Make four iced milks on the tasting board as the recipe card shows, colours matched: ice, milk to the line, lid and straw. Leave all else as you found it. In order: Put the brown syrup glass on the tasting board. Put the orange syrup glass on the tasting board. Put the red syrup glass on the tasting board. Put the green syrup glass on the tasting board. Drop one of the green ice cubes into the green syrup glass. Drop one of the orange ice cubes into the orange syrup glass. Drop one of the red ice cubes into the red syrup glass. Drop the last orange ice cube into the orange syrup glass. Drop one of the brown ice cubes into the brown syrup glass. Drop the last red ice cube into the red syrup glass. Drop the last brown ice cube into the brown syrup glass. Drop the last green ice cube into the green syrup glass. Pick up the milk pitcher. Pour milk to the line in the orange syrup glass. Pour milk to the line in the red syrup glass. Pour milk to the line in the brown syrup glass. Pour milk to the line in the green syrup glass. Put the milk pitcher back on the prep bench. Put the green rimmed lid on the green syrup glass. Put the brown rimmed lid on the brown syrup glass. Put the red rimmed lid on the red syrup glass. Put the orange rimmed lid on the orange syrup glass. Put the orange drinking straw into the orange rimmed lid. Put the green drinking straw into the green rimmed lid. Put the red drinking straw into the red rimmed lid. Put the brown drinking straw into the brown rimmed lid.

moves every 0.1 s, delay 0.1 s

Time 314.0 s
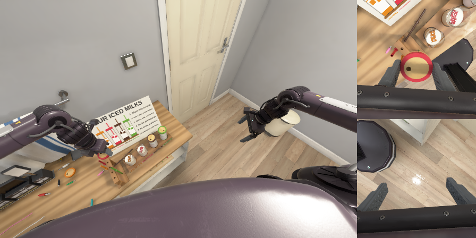C555 R589647332474596504516500599110e630551264 L413646300500600500600500491058e373558238

L539520526501497500500e519500550
L536527523501497500500e522506545
L532531521501497500500e524515538
L530533519500497499500e526521533
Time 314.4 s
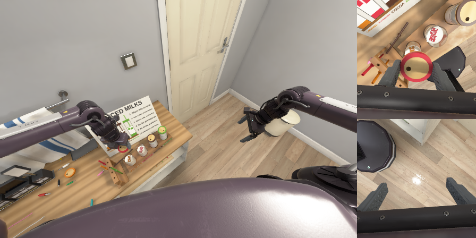C555 R589647332474596504516500599110e629551264 L429656312500600500600500496058e381560259

L528532517501498499500e526519529
L522525513501498500500
L514516508
L507507504
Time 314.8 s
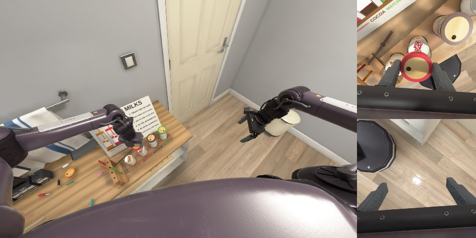C555 R589647332474596504516500599110e629551264 L440668319500600500600500499058e391567272

hold
hold
hold
hold
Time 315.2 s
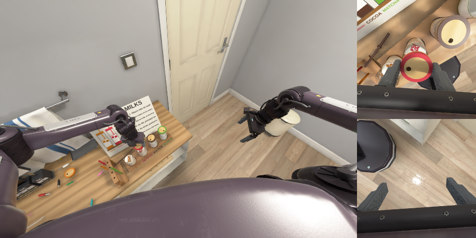C555 R589647332474596504516500599110e630551264 L442670320500600500600500499058e393569273

hold
hold
L498499498
hold
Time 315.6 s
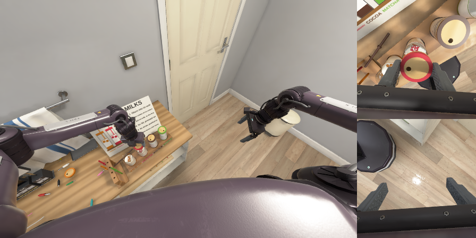C555 R589647332474596504516500599110e629551264 L442670320500600500600500499058e393569273

hold
L499500499
hold
L499501499502500500500
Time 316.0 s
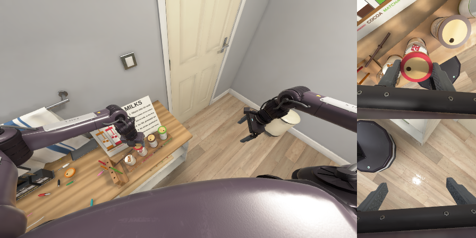C555 R589647332474596504516500599110e629551264 L441670320500600500600500499058e393569273

L499503500506500500500
L499505501509500500500
L499506501511500500500
L498506501509500500500
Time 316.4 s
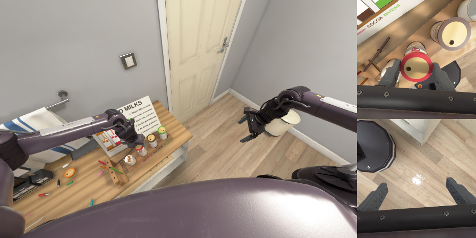C555 R589647332474596504516500599110e629551264 L441671320500600510600500499058e391569270

L499507500505500499500
L500506499502500499500
L499504496501500500500
L499502495499500500500
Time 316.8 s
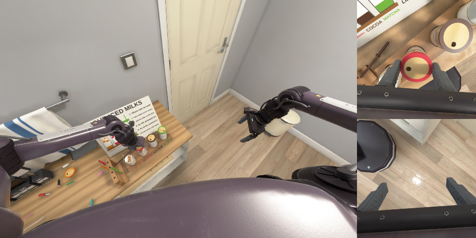C555 R589647332474596504516500599110e630551264 L441674321500599517600500499058e389571267

L499501496496500500500
L499501498493500500500
L500501499491500500500
L500502500491500500500
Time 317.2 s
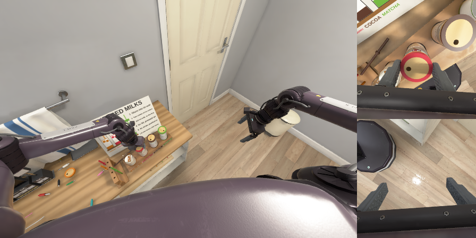C555 R589647332474596504516500599110e630551264 L441675320500600509600500499058e390571269

L499502501492500500500
L499501501495500500500
hold
hold
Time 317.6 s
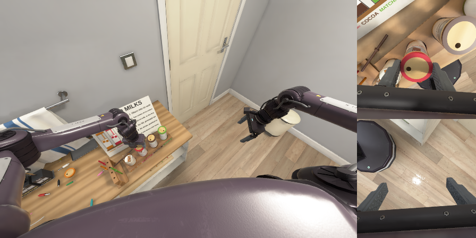C555 R589647332474596504516500599110e629551264 L441676320500600499600500499058e394572273

hold
hold
hold
hold
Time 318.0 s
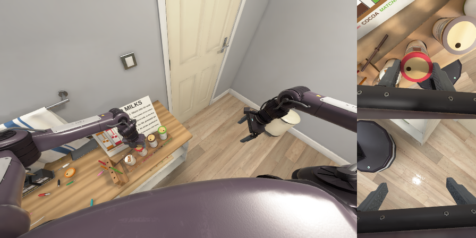C555 R589647332474596504516500599110e629551264 L441676320500600499600500499058e395572274

hold
hold
hold
L499502499
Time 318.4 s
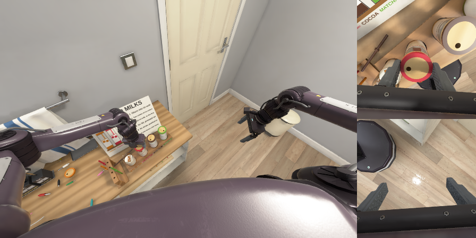C555 R589647332474596504516500599110e629551264 L441676320500600499600500499058e395572274

L499504499
L500505498
L499507498
L499508499
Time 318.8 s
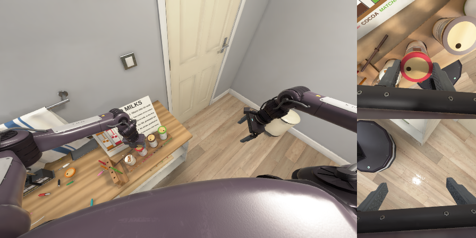C555 R589647332474596504516500599110e629551264 L441677321500600500600500499058e395572274

L499507499
hold
hold
hold
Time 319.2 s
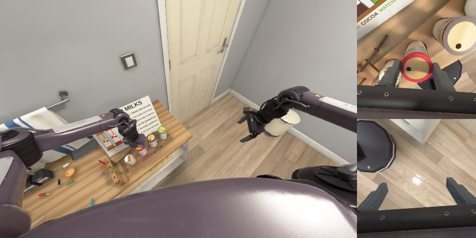C554 R589647333474596504516500599110e629551265 L441677321500600500600500499058e395573275

L499503498
L499500498500500500515
hold
hold
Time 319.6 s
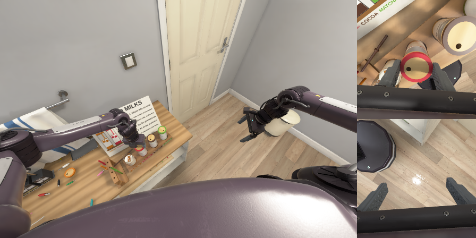C555 R589647332474596504516500599110e629551264 L441677320500600499600500499058e395572274

hold
hold
hold
hold
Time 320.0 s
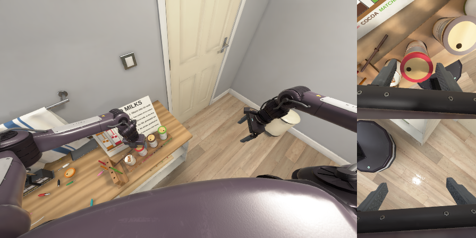C555 R589647332474596504516500599110e629551264 L441677320500600499600500499073e395573274

hold
L498488499500499500500
L495477497500498500500e493487498
L480475493501495501500e484484489
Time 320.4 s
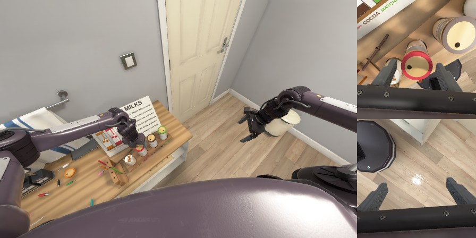C555 R589647332474596504516500599110e629551264 L440673320500600500600500500073e394572273

L466477488502491501500e476486477
L457478486503489501500e473485470
L454479485503488502500
L453481485503487502500
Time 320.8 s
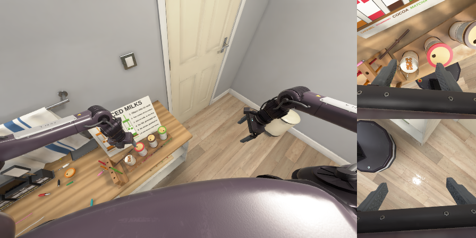C555 R589647332474596504516500599110e629551264 L426664315498600503599501514073e384565264

L454483485503487502504
L453486484503487502500
L451490484503487501500
L450494484503486501500
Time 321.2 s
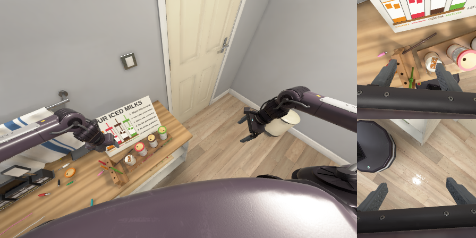C555 R589647332474596504516500599110e630551264 L405657309494600507594503534074e376559247

L450497483503486502500
L450499484503486502500
L450500484503486502500
L450501484503487502500
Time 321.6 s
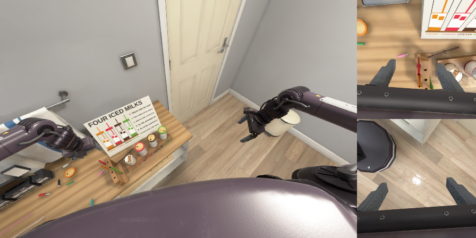C555 R589647332474596504516500599110e630551264 L383656302490599510585503553077e372556232

L451503483503487502503
L453509484503487502500
L454516484503487502500
L458524486503488502500
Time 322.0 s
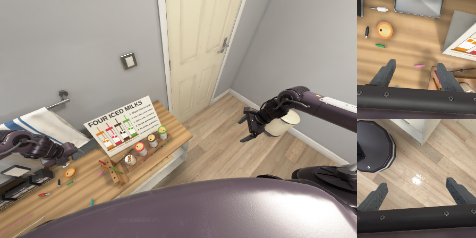C555 R589647332474596504516500599110e630551264 L362659296485598511572503569077e372554223

L462531487503490502503
L465535488503491502496e500508514
L467537489503491502500
L469535491503491502500
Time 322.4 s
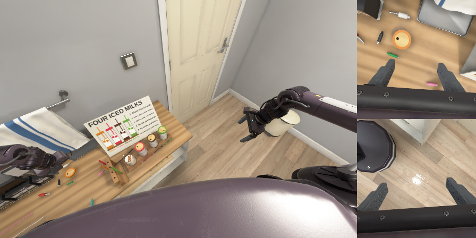C555 R589647332474597504516500599110e630551264 L345673290481597513560501580077e372556224

L473534489502492501500
L479526491502494501500
L486517494501496501500
L494507497
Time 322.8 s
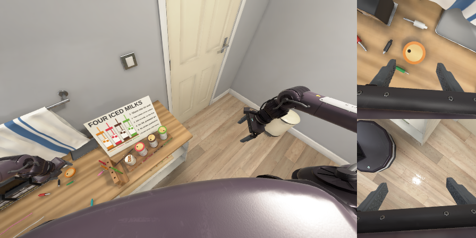C555 R589647332474597504516500599110e630551264 L334686286478597513551500586076e373563231

L499501499
hold
hold
hold
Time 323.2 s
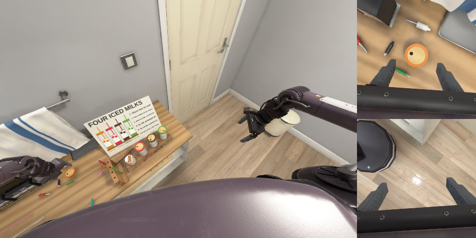C555 R589647332474597504516500599110e630551264 L333688286478597513550500586076e374564233

hold
L501499499
hold
hold
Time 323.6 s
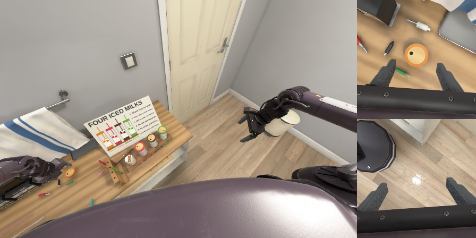C555 R589647332474597504516500599110e630551264 L333688286478597513550500586076e374564233

L498507501
L495515503500499500500
L494520505
L494521504
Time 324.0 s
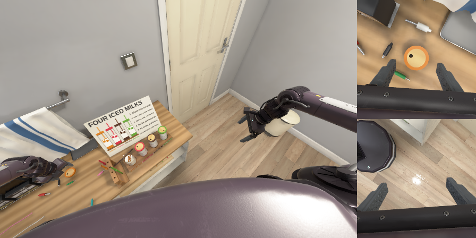C555 R589647332474597504516500599110e630551265 L331692287478597513550500587076e375567236

L497521502
L499518500
L500515499
L501512499
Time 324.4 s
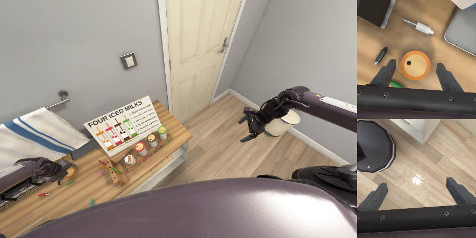C555 R589647332474597504516500599110e630551264 L330701288478597512550500587076e379576242

L501507499
hold
hold
L501499499501500500460
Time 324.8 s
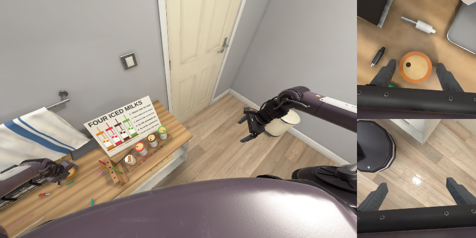C555 R589647332474597504516500599110e630551264 L330704288478597513550500587076e381579244

L500499499501500500460
L500499498500500500460
hold
L501499499500500500460
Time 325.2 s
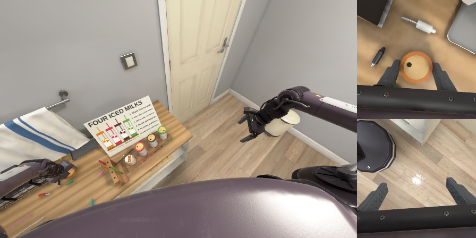C555 R589647332474597504516500599110e630551264 L330704288478597513550500587058e381579243

L501499499500500500490
L500499499500500500490
L500499499500500500490
hold
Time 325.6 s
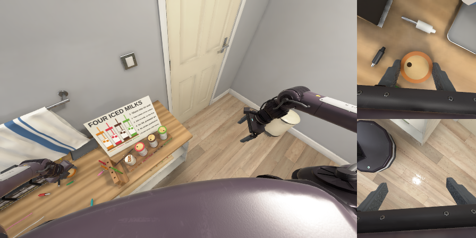C555 R589647332474597504516500599110e630551264 L330704288478597513550500587058e381579243

hold
hold
hold
hold
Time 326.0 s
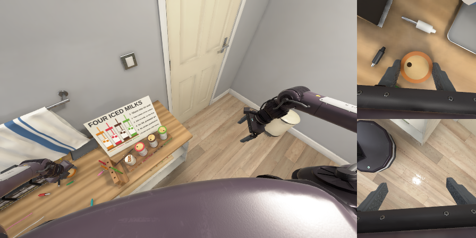C555 R589647332474597504516500599110e630551264 L330704288478597513550500587057e381579243

L501488500
L503475501
L510466508500502500500e487471490
L520463515500504500500
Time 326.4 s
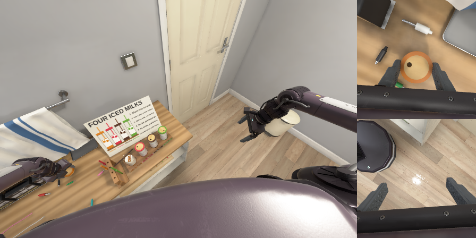C555 R589647332474597504516500599110e630551264 L331697288477597513550500587057e378574240

L526462520500504500500
L528462523500504500500
L529462525500505500500
L529462524500505500500
